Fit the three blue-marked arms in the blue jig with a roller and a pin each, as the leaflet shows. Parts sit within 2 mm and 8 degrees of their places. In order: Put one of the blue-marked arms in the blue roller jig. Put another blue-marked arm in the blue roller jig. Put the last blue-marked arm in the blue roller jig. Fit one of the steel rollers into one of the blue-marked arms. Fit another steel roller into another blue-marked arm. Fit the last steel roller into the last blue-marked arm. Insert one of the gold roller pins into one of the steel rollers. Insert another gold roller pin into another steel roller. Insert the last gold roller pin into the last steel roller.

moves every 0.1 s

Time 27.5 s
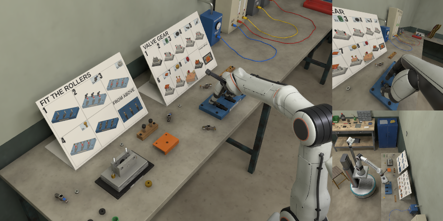C542 R552757561465591520543497590014t521541676i522592678m509561603r486557592l470555583e600669425

R470487488500514500500l500500502
R466491487501516500500m500501502
R464494487501517500500
R464496487500516500500
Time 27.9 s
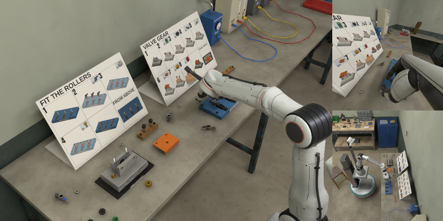C542 R538753556471591529564496577015t521541676i522592678m509562605r486557594l469555584e595669425

R463498487500516500500
R464501487500516500500
R464502487500516501500
R464503487500516501500
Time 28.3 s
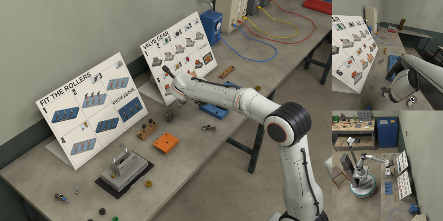C542 R523753551478591536581496559015t521541676i522592678m509562605r486557594l469555584e584673431

R463505487500516500500
R463507487500516500500
R465509487501517500500
R467512487501516500500
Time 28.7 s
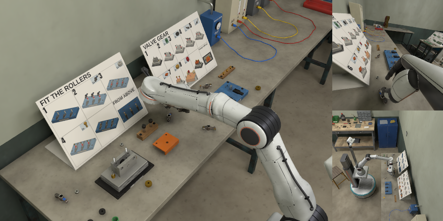C542 R508756546489590542593495536015t521541676i522592678m509562605r486557594l469555584e567683438

R473516490500514501500
R481517493500512501500
R490514496500510500500
R496510498500508500500
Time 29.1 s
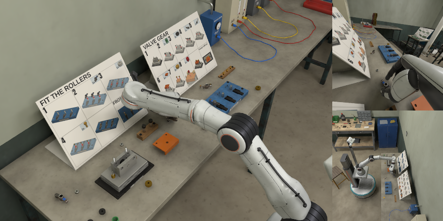C542 R501763543496590543598495519015t521541676i522592678m509562605r486557594l469555584e555695443

R500506500500505501500
R501504500500503501500
hold
hold
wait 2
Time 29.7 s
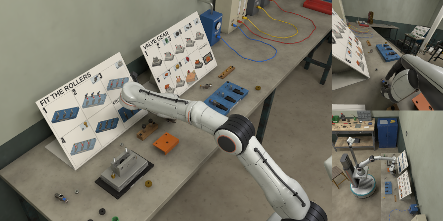C542 R501764543497590544599496515015t521541676i522592678m509562605r486557594l469555584e553698444

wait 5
R502499500
hold
hold
hold
R503500500
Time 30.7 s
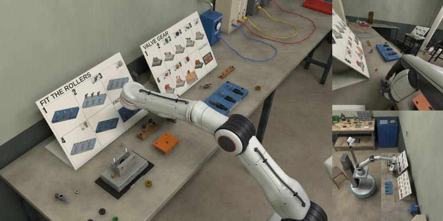C542 R501764543497590544599496515015t521541676i522592678m509562605r486557594l469555584e553697444

R505501500
R507502501500499500500
R507503501
R506504500
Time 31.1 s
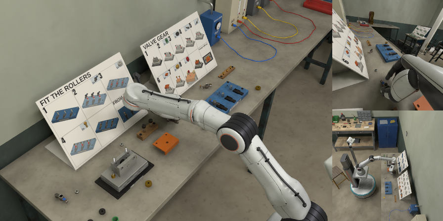C542 R503766544497590544599496516015t521541676i522592678m509562605r486557594l469555584e554696444

R504505500
R502504500
R501504500
R501504500
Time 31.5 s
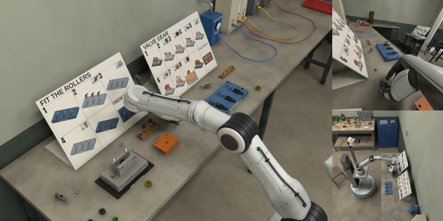C542 R504768544497590544599496516015t521541676i522592678m509562605r486557594l469555584e555696444

R501505500
R501504499
R501502499
hold
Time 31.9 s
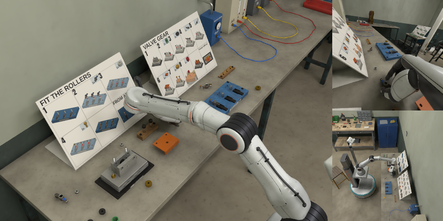C542 R504770544497590544599495516015t521541676i522592678m509562605r486557594l469555584e554696444

hold
Rt500502500i500496500
Rt500504500i500494500
R501500500t500504500i500494500
Rt500504500i501494500
Rt500504500i501494500
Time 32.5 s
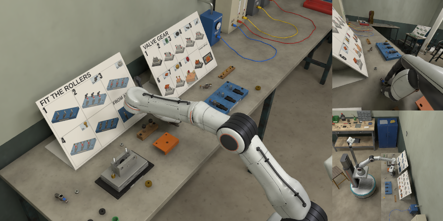C542 R504770544497590544599496516007t522545676i522586679m509562606r486557594l469555584e554696444

Ri501494500
Rt499500500i500498499
Rt500503499i500495498m500500499r500500499
Rt500507498i501492497m500500495r500500496l501501497
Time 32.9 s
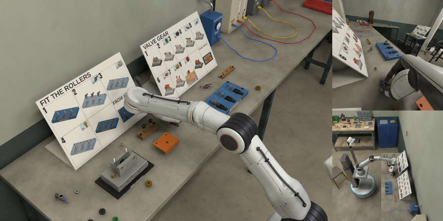C542 R504770544497590544599496516005t522546677i523582678m509562606r486557594l469555584e554696444

Rl501501496
Rt500508498m500500495r500500496l502501496
Rm500500495r500500496l501501496
Rr500500496
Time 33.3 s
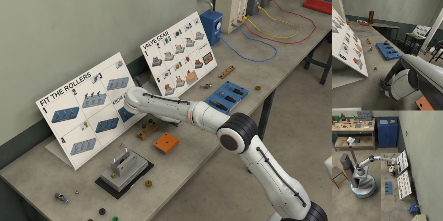C542 R504770544497590544599496516004t521547676i523582678m509562599r486557589l471556580e554696444

R501497500t501507498m500500496r500501496l500500497
R501494500m500500496r500501496l500501497
R501491499
R502488500500499500500m500500496r499501496l500501497
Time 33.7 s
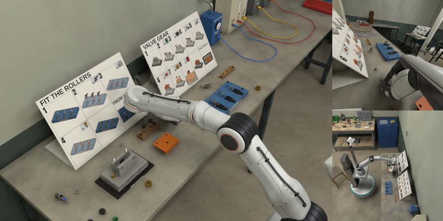C542 R504768544497590544599496516004t521547676i523582678m509562594r486558584l470557576e555696444

R506482502500494500500m500500496l500501497
R512477505500489500500
R523472510500485500500m500501497r500502498l500501498
R533472515500483500500
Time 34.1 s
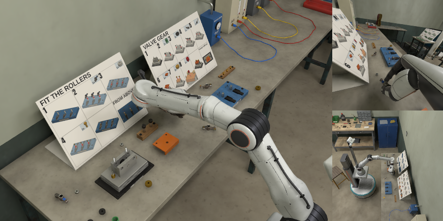C542 R509759547491590543595495531004t521547676i523582678m509563590r486558581l469559573e563686440

R540476518500483500500
R543482520500483500500r499502499
R546486523500483500500
R548489523500483500500
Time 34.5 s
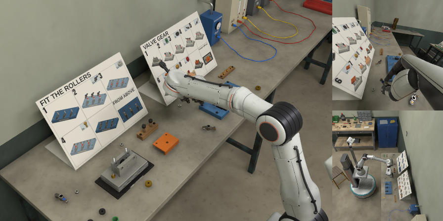C542 R526751555480590538583495555004t521547676i523582678m509564589r485561579l469559572e581675433

R547493522500483500500
R548495523501483500500
R547498523501484500500
R548501523501484500500
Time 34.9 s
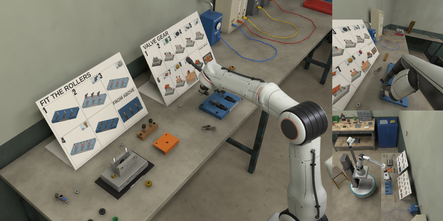C542 R546750565471590531566496575004t521547676i523582678m509564589r485561579l469559572e594670429

R544504521501484500500
R542507520500484500500
R534508517501486500500
R526509513501487500500
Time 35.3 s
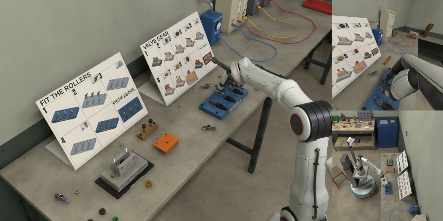C542 R563753573464590523546496589004t521547676i523582678m509564589r485561579l469559572e600670431

R516509507501489500500
R509507504501492501500
R504504502501495501500
R502503501501497500500
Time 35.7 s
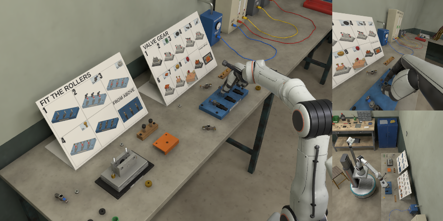C542 R567756576461590518534495594004t521547676i523582678m509564589r485561579l469559572e603671434

R500501500500498500500
R500500499
hold
hold
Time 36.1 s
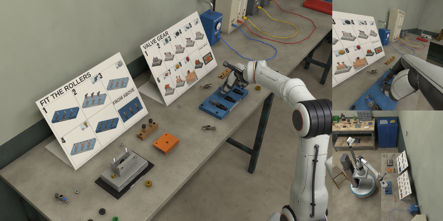C542 R567757576461590518532496595004t521547676i523582678m509564589r485561579l469559572e603671434

hold
hold
hold
Rt502508498
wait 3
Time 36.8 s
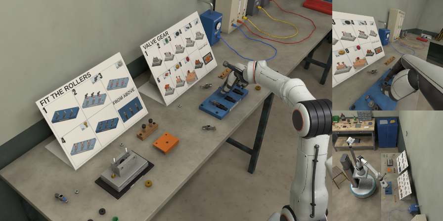C542 R567757576460590518532496595004t522547676i523582678m509564589r485561579l469559572e603671434

hold
R500499499
R499499498
hold
R500499499
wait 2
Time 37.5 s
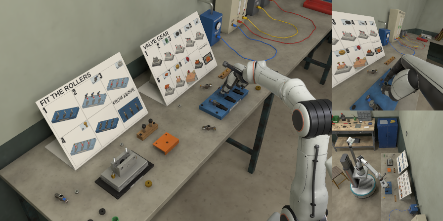C542 R567757576461590518532496595004t522547676i523582678m509564589r485561579l469559572e603671434

R500500500500501500500
R500501500501502501500
R500502500501503501500
R500502500
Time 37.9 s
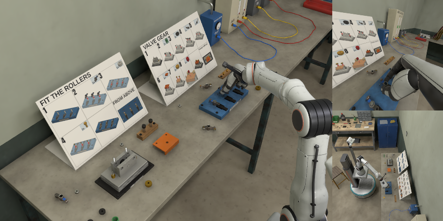C542 R567758576460590519535495594004t522547676i523582678m509564589r485561579l469559572e602671434

R500502500500501500500
R500502499
R500503499
R500504499
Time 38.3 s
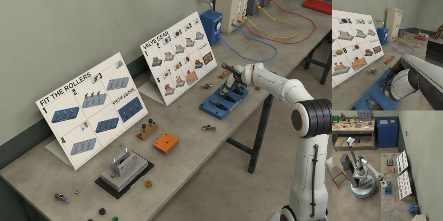C542 R567759576460590520536495593004t522547676i523582678m509564589r485561579l469559572e602671435

R500506499
R500507499
R500507499
R500506499
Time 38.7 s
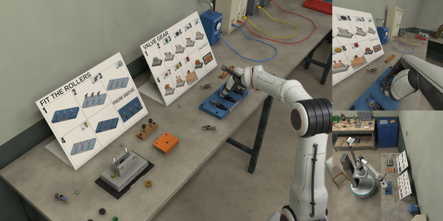C542 R567762576460590520536495593004t522547676i523582678m509564589r485561579l469559572e602672436

R500504499
R500503499
hold
hold
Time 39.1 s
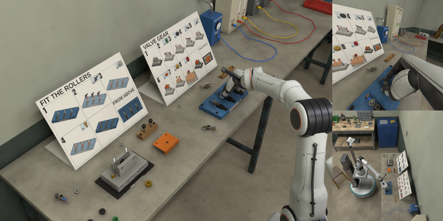C542 R567764576460590520536495593004t522547676i523582678m509564589r485561579l469559572e602672437

hold
R500499499t501504499i500496499
R500500499t500501500i500499500
Rt500499500i500501500
Rt500498500i500501500
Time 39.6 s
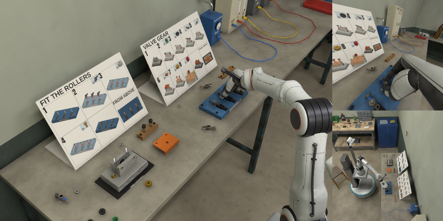C542 R567764576460590520536495593006t522547676i523583679m509564589r485561579l469559572e602672437

Rt500498500i500502500
Rt500497500i500502500
R500496499t500494500i499508499m500498504r500498503l501498503
R500492499t500493500m500499506r500499505l500498504
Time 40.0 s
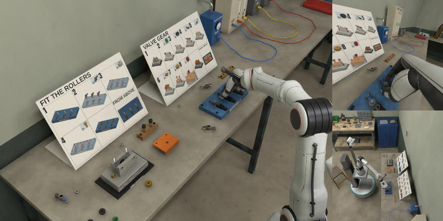C542 R567763576460590520536495593012t522542676i522588678m510562591r486560581l469558573e602672436

R500487499t500496500i499506500m500496508r501496507l501497508
R500482498500499500500t500501500m499500509r500498508l500499506
R497473497499494498500t500502500r500500506l501499504
R493466494499489496500m499502505r500501505l501500502
